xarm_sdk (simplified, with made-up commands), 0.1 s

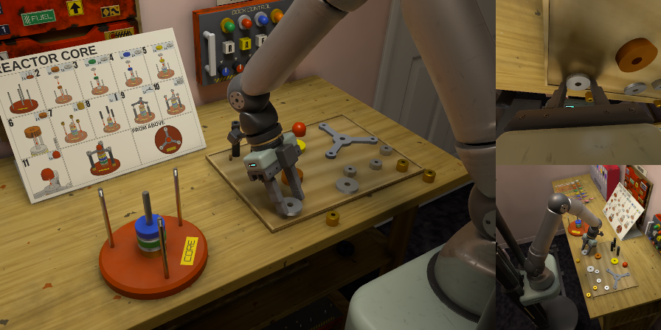R 361 146 889, -44 -17 -88, 36 -93 0, 46. Base. Camera -211 582 1479, 70 -42 -58, -51 -86 1
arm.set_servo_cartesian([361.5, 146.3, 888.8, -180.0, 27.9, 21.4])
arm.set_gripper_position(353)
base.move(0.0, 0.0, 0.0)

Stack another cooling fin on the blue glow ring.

arm.set_servo_cartesian([362.4, 158.9, 914.8, -180.0, 27.9, 20.4])
arm.set_gripper_position(259)
base.move(0.0, -0.2, 0.0)
